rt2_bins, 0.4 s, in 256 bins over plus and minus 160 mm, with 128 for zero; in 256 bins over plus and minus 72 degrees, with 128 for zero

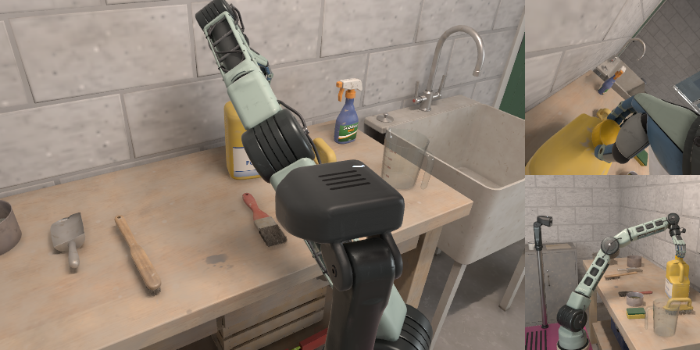R 916 -82 1152, 0 1 -100, -3 -100 -1, 41, tips 13 11 104, 18 63 105, 3 66 105, -10 60 102, -23 61 92. Camera -75 411 1560, 75 -39 -54, -46 -89 1

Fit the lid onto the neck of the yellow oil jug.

0 129 128 132 128 128 128 109 127 110 130 129 137 129 128 134 129 128 133 129 128 131 128
